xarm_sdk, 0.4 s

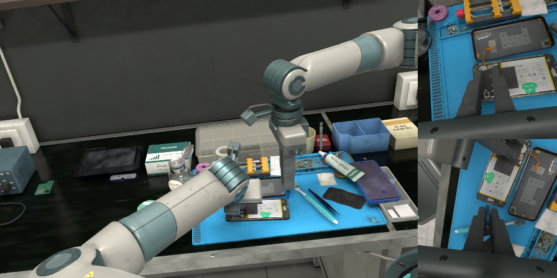R 505 -241 96, 0 0 -100, 77 -64 0, 10. L 609 -169 26, 40 -49 -77, -78 -63 0, 16. Camera 71 391 690, 63 -58 -51, -72 -68 -12
right.set_servo_cartesian([504.8, -241.1, 95.6, 179.9, 0.2, 50.5])
right.set_gripper_position(67)
left.set_servo_cartesian([608.9, -168.6, 26.2, -179.8, -39.2, -51.4])
left.set_gripper_position(109)

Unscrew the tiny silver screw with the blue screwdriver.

right.set_servo_cartesian([502.1, -246.5, 103.1, 184.8, -1.8, 45.2])
right.set_gripper_position(3)
left.set_servo_cartesian([602.4, -166.8, 41.8, -180.2, -40.0, -52.4])
